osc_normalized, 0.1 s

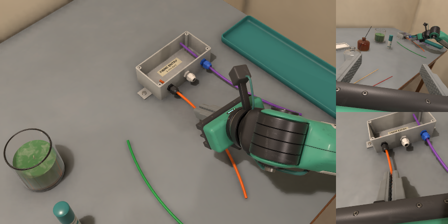R 371 -619 33, 60 -53 -60, -66 -75 0, 3. L 482 72 163, 14 -99 -8, -99 -15 3, 110. Camera 316 -189 660, 16 -55 -82, -97 -22 -4

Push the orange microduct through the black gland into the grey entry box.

[0.051, -0.037, -0.002, -0.012, -0.010, 0.029, 1.00, 0.000, 0.000, 0.000, 0.000, 0.000, 0.000, -1.00]
